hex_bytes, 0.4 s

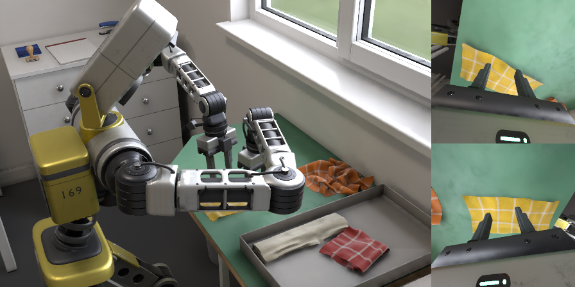R 74 814 1161, -5 100 4, -73 -1 -68, 50. L -25 813 1235, 7 99 -11, 74 2 67, 52. Base. Camera 875, -3 50 86, 100 5 0

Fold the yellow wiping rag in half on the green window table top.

8298F6854863766B0B8A9776888866819840ADE878800800800
